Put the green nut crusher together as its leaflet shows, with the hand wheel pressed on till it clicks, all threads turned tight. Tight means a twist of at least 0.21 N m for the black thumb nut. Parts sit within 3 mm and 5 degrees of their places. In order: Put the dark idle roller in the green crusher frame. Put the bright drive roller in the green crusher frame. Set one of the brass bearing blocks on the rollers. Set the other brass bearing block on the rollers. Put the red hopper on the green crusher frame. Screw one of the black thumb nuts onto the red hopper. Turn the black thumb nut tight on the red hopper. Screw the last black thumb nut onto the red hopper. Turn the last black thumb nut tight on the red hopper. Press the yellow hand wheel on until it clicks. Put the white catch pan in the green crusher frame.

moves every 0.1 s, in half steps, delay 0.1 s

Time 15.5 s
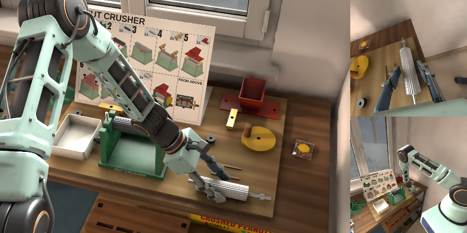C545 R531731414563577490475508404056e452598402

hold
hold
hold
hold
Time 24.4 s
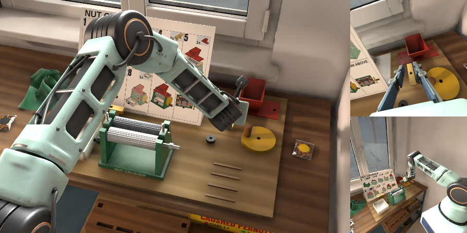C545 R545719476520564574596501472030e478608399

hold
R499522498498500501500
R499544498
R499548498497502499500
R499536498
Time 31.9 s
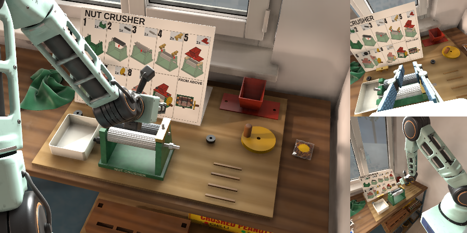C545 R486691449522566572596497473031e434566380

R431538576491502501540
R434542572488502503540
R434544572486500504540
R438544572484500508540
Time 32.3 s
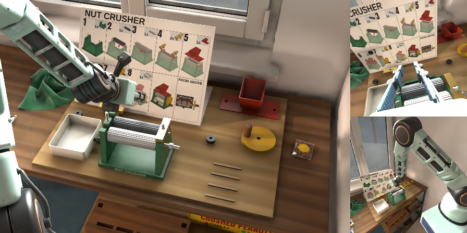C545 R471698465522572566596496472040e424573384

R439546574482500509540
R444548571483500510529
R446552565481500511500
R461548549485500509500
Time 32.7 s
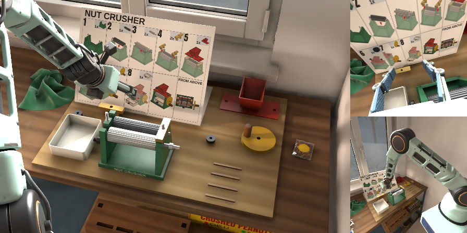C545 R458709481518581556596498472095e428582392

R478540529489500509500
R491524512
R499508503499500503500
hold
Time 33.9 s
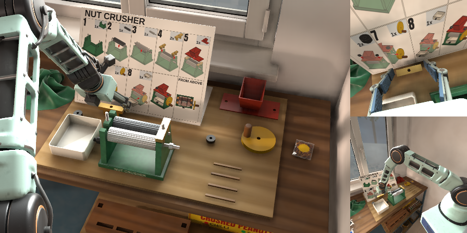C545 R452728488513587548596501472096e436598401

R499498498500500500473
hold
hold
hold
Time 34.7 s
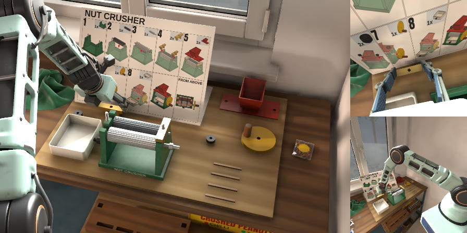C545 R452727488513587548596501472079e435597401

R503476498500512500500
R504452495500526500500
R505436492500534500500e446468476
R507436489500536500500
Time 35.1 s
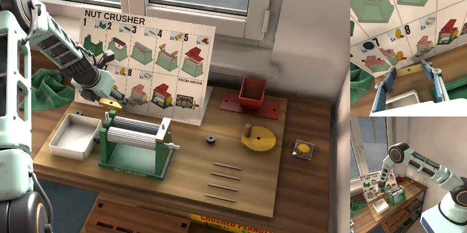C545 R453719487520587545590501457079e429593398

R507438489500536500500
R510438485499536498500
R509438483499534498500
R509438483502534499500
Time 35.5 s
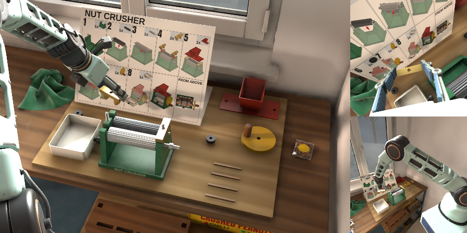C545 R455708484530587539578501437079e422589394

R509440480502536499500
R507442477499536498500
R506444475499534498500
R508448470499534498500e474488480
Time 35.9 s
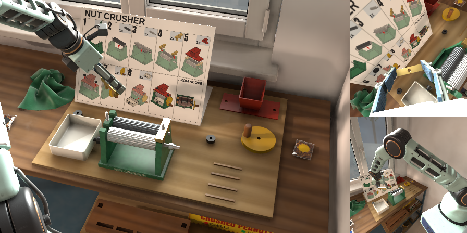C545 R456695480540587530559501419079e416584389

R506450464500534500500e476488479
R504450460500536500500
R503458454499536498500
R501464451499534498500
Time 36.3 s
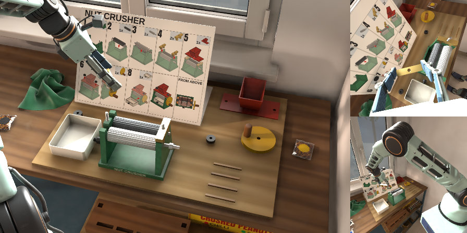C545 R457684470546587517532501405079e410580383

R500474446497534499500
R500484442498534501500
R499496440500534500500
R497508441499536498500
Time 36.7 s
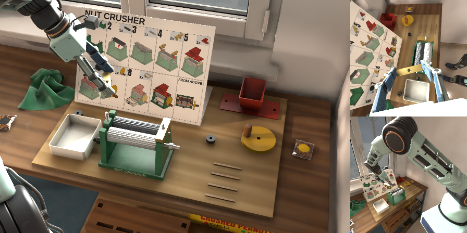C545 R457680460549587506510501401079e408577380

R499526452497536499500
R500544465498534501500e485534518
R501548478500530500500
R500542488500524500500
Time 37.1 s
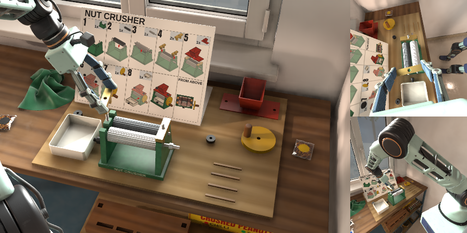C545 R457687450549587492484500401079e404581381

R501522497500514500500
R502508499
hold
hold
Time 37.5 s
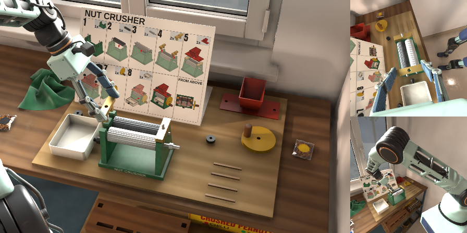C545 R457691449548587488475500403079e404586384

hold
R498502501
R497506499
R497510499
R499510498
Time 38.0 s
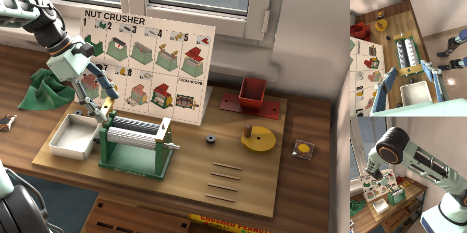C545 R457692449548587488475500403079e404586384

R500508500
R500508500
R500510500
R500510500
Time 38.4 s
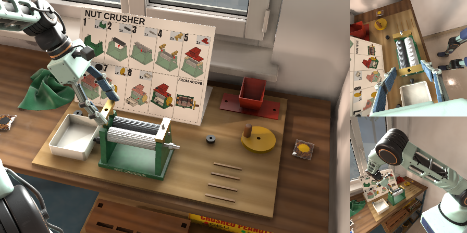C545 R457694449548587488475500403079e404588385

R500510500
R498510501
R497510499
R499508498
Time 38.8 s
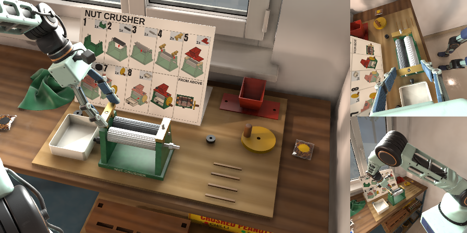C545 R457697449548587488475500403079e404589386

R500508500
R500508500
R500510500
R500510500
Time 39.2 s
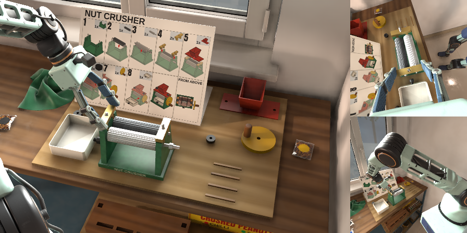C545 R457699449548587488475500403079e403590386

R500508500
R500508500
hold
R500498500
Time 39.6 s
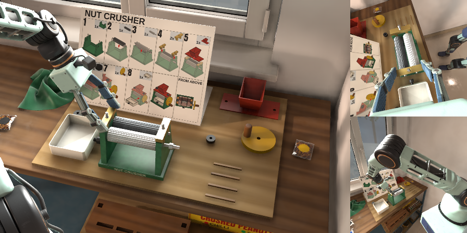C545 R457701449548587488475500403079e403591387

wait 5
R500500500500500500510
hold
hold
hold
hold
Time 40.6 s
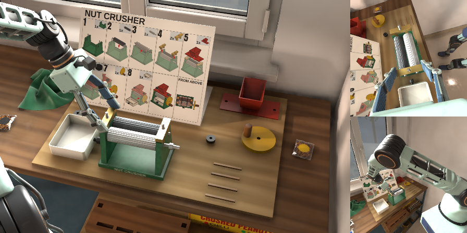C545 R457701449548587488475500403079e403591387

hold
hold
hold
R502472499
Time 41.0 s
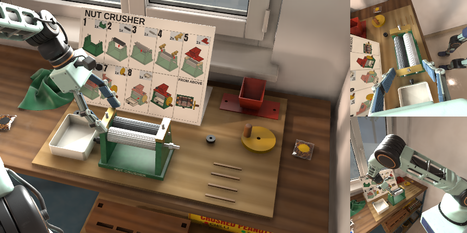C545 R457701449548587488475500403090e403591387

R510444501499494498500
R532434507500482496500
R558442515502472492500
R578460521501468490500
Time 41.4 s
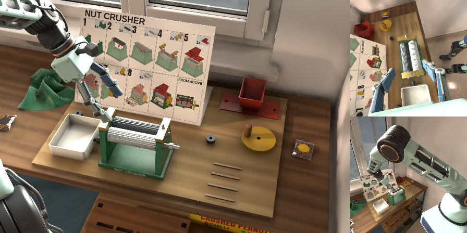C545 R462690450551586493484501401090e405585384

R590476526501466490500
R593492526503466489500e522490506
R593498526503464489500e521496508
R594504528504464488500
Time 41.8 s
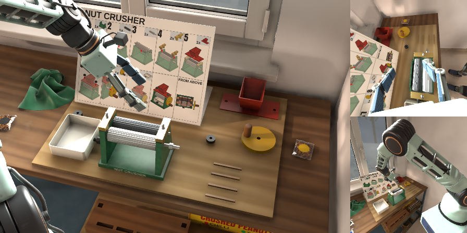C545 R481686456557582508510502401090e410580383

R596508531506466490500
R596512531506464490500
R590514530506464490503
R591516532506464490500
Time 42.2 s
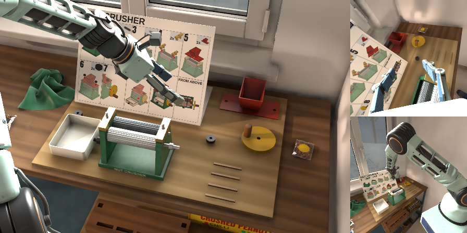C545 R502688462559577526537503407090e419580387

R589518533506466490500
R588520534507466491500
R589522536507464491500
R587524537508464493500
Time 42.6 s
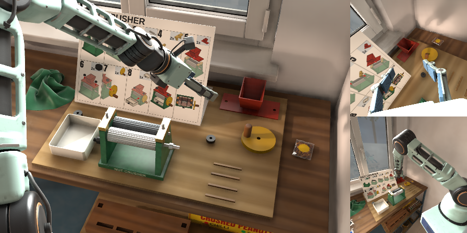C545 R521691469555572543559503420093e433582393

R588526538508464493500
R587526541508464493500
R583528546508464493500e621538504
R581532550508464493500e628548496
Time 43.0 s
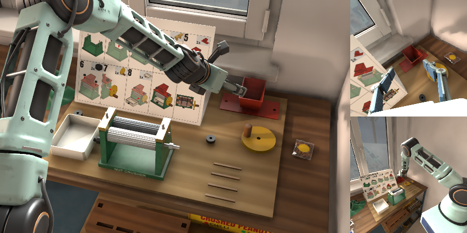C545 R540697478545566559579502438093e455588397

R577534552507464496500e628562489
R571540553507464496500e625578483
R565544554508464498500e612594480
R547544544508470498500e581594484
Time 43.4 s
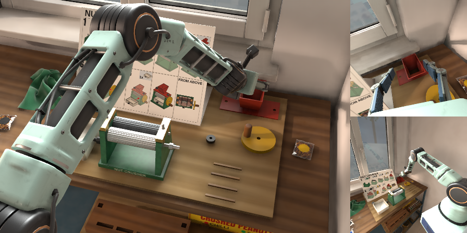C545 R556705489530562572592500461093e482601395

R527540530506478499500e552582490
R510522517
hold
hold
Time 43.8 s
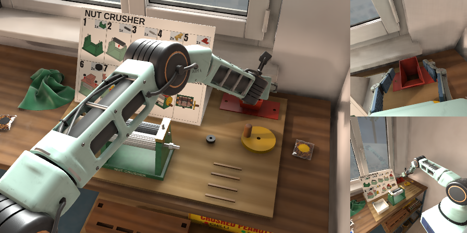C545 R562711495521560577596500474093e494617392

R500502500
R500504504
R502518515494498501500
R505532525488498503500
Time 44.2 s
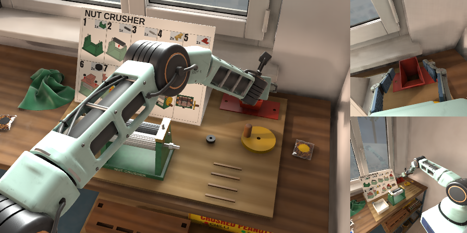C545 R562712495521560577596501474093e494618392

R504540519490500503500
R500538507
R501520502
R503506501
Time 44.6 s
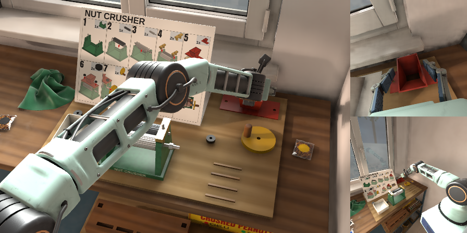C545 R562720498519565574597501474093e495629393

R500500500
R499502498500500500467
hold
hold
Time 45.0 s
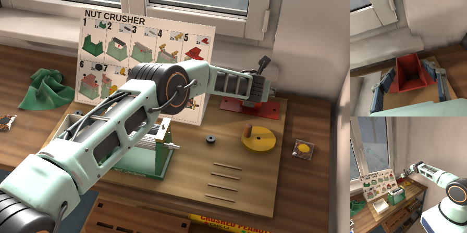C545 R562720498519564574597501474087e495630393

hold
hold
hold
hold
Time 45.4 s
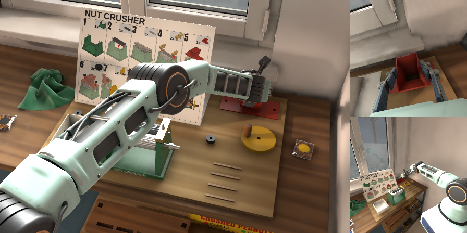C545 R562720498519564574597501474071e495630393

hold
R496474486501500497500
R488446468500500493500
R477422451499500491500
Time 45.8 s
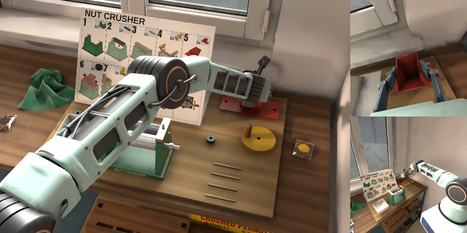C545 R562717496521564574597499474071e495627393

R468422438499500491500
R464422433499498491500
R462428432499498494500
R456428433500498493500
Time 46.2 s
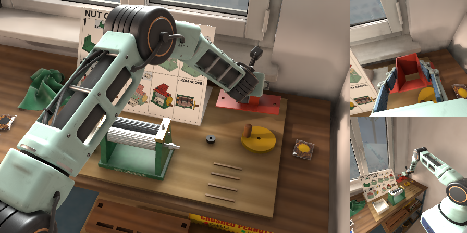C545 R555701483525562574596493474071e488600391

R452430435500500493500
R445434440500500496500
R438438444
R429440451501498497500
